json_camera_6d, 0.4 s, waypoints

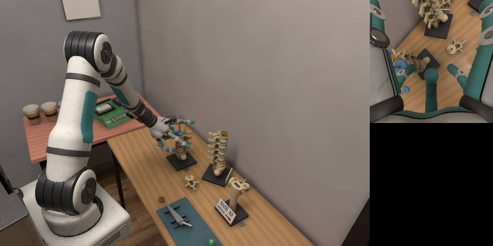R -37 80 1217, 66 55 51, -69 71 13, 102, tips 0 -113 134, 103 -33 136, 25 35 146, 12 -17 93, -41 -14 146. Base. Camera 963, 1 -83 -56
{"arm": {"position": [-0.037, 0.080, 1.217], "rotation": [0.289, 0.438, -0.852, -0.695, 0.708, 0.128], "gripper": 0.102, "thumb": [0.000, -0.113, 0.134], "index": [0.103, -0.033, 0.136], "middle": [0.025, 0.035, 0.146], "ring": [0.012, -0.017, 0.093], "little": [-0.041, -0.014, 0.146]}, "base": [0.000, 0.000, 0.000]}

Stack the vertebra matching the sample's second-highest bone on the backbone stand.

{"arm": {"position": [-0.009, 0.131, 1.222], "rotation": [-0.195, 0.578, -0.793, -0.830, 0.334, 0.447], "gripper": 0.102, "thumb": [0.000, -0.113, 0.134], "index": [0.102, -0.033, 0.136], "middle": [0.025, 0.035, 0.146], "ring": [0.012, -0.017, 0.093], "little": [-0.041, -0.014, 0.146]}, "base": [0.000, 0.000, 0.000]}
